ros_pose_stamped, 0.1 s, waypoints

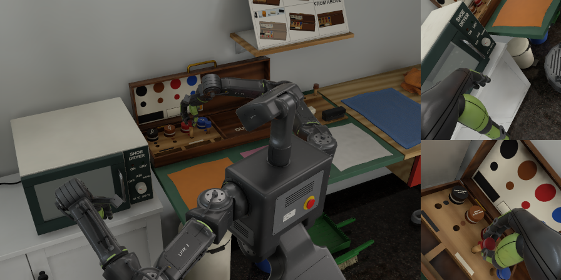R 554 -79 102, 0 0 -100, 100 8 0, 16, tips 15 30 124, 24 59 125, 6 61 126, -10 43 56, -22 42 51. L 236 473 122, -7 6 -100, -70 71 9, 96, tips 15 12 123, 21 -106 124, 4 -106 125, -13 -107 122, -28 -104 102. Base. Camera -673 814 1056, 64 -52 -57, -63 -78 0
right_pose: {position: {x: 0.5545, y: -0.0789, z: 0.1021}, orientation: {x: -0.677, y: -0.736, z: 0.001, w: 0.001}}
right_gripper: {position: 0.0156}
right_thumb: {thumb_x: 0.0146, thumb_y: 0.0296, thumb_z: 0.1242}
right_index: {index_x: 0.0238, index_y: 0.0594, index_z: 0.1254}
right_middle: {middle_x: 0.0059, middle_y: 0.0611, middle_z: 0.1256}
right_ring: {ring_x: -0.0104, ring_y: 0.0429, ring_z: 0.0559}
right_little: {little_x: -0.0218, little_y: 0.0417, little_z: 0.0511}
left_pose: {position: {x: 0.2359, y: 0.4732, z: 0.1218}, orientation: {x: 0.377, y: -0.925, z: -0.040, w: 0.019}}
left_gripper: {position: 0.0960}
left_thumb: {thumb_x: 0.0151, thumb_y: 0.0120, thumb_z: 0.1231}
left_index: {index_x: 0.0211, index_y: -0.1057, index_z: 0.1242}
left_middle: {middle_x: 0.0040, middle_y: -0.1062, middle_z: 0.1253}
left_ring: {ring_x: -0.0125, ring_y: -0.1069, ring_z: 0.1215}
left_little: {little_x: -0.0281, little_y: -0.1044, little_z: 0.1022}
base: {forward: 0.0000, left: 0.0000, turn_left: 0.000}

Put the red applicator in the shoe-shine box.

right_pose: {position: {x: 0.5543, y: -0.0796, z: 0.1030}, orientation: {x: -0.677, y: -0.736, z: 0.001, w: 0.001}}
right_gripper: {position: 0.0009}
right_thumb: {thumb_x: 0.0152, thumb_y: 0.0436, thumb_z: 0.1203}
right_index: {index_x: 0.0225, index_y: 0.0539, index_z: 0.1235}
right_middle: {middle_x: 0.0056, middle_y: 0.0532, middle_z: 0.1225}
right_ring: {ring_x: -0.0106, ring_y: 0.0432, ring_z: 0.0556}
right_little: {little_x: -0.0214, little_y: 0.0417, little_z: 0.0511}
left_pose: {position: {x: 0.2353, y: 0.4732, z: 0.1220}, orientation: {x: 0.377, y: -0.925, z: -0.039, w: 0.019}}
base: {forward: -0.0001, left: -0.0004, turn_left: 0.000}
